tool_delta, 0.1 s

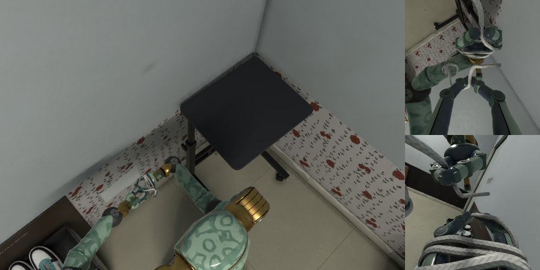R -191 1392 504, -74 -14 -66, -52 -50 70, 2, tips 0 -7 97, 0 6 98. L -153 1356 491, 56 42 71, -47 -55 69, 0, tips 0 0 96, 0 -5 99. Camera 2291, 3 88 47, 100 -4 0

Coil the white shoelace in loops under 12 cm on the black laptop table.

R500500500500500500559t500469498i500533498 L501501499500499499500t500487492i500522487
